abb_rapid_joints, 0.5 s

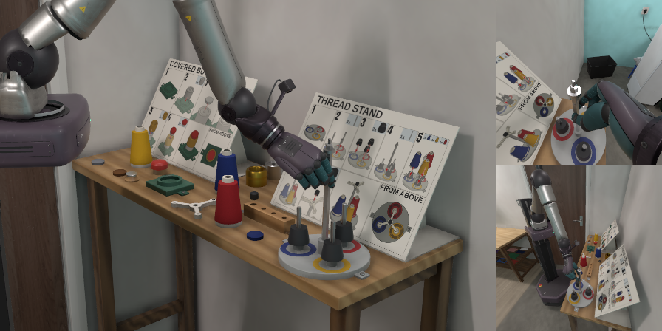R joints 2 50 3 109 34 -33 33, 634 -27 173, 53 30 -80, 51 -86 2, 1, tips 15 35 124, 16 58 125, 7 44 66, -10 41 59, -20 38 54. Torso joints 813. Base. Camera 359 -1384 674, 8 94 -32, 100 -9 0
MoveAbsJ [2.1,49.8,2.9,108.9,33.6,-33.1,33.3], vmax, fine, tool0;
g_MoveTo 1.0;
Set_thumb [14.9,35.1,124.1];
Set_index [15.8,57.9,125.5];
Set_middle [6.6,44.2,66.2];
Set_ring [-9.5,40.5,58.8];
Set_little [-20.5,37.9,53.8];
Set_torso [812.5];
Set_base [0.0,0.0,0.0];

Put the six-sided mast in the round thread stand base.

MoveAbsJ [2.8,54.1,3.8,107.5,31.4,-36.0,35.2], vmax, fine, tool0;
g_MoveTo 0.0;
Set_thumb [16.1,42.1,122.1];
Set_index [16.7,51.4,123.1];
Set_middle [6.5,44.0,66.7];
Set_ring [-9.8,39.9,58.9];
Set_little [-19.9,37.8,53.8];
Set_base [-0.1,0.1,0.0];
